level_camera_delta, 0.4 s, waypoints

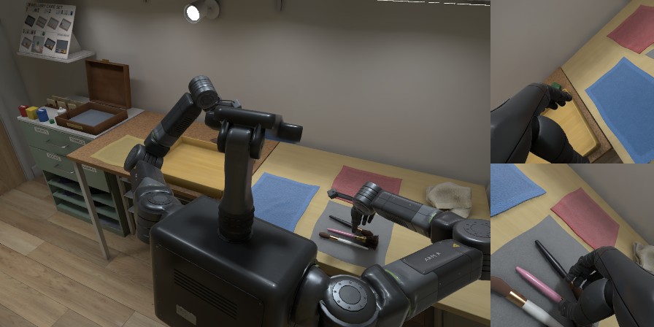R 365 790 849, -1 100 -1, 36 2 93, 28, tips 15 25 125, 21 68 126, 4 68 125, -13 69 121, -28 71 109. L -52 538 996, 0 100 0, -54 0 -84, 96, tips 15 12 123, 21 -106 124, 4 -106 125, -13 -107 122, -28 -104 102. Base. Camera 1602, 0 54 84, 100 1 0

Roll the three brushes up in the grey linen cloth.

R492496515493506507550t500472500i500528500m500528500r500527500l501523498 L500500500 B500500500
